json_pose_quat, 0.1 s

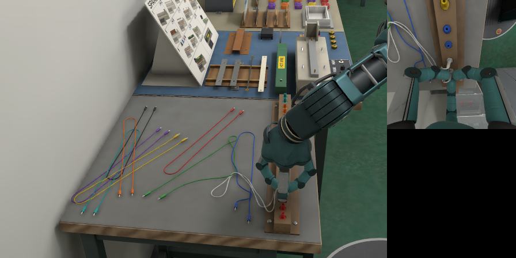R 381 231 43, 0 0 -100, -82 57 0, 8, tips 0 -12 136, 10 6 137, -11 6 136. Base. Camera 411 978 677, 16 -83 -54, -99 -16 -6
{"arm": {"position": [0.381, 0.231, 0.043], "rotation": [0.000, 0.462, -0.887, 0.002], "gripper": 0.008, "thumb": [0.000, -0.012, 0.136], "index": [0.010, 0.006, 0.137], "middle": [-0.011, 0.006, 0.136]}, "base": [0.000, 0.000, 0.000]}

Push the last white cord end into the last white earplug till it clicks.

{"arm": {"gripper": 0.000, "thumb": [0.000, -0.007, 0.136], "index": [0.005, 0.003, 0.137], "middle": [-0.007, 0.004, 0.136]}}
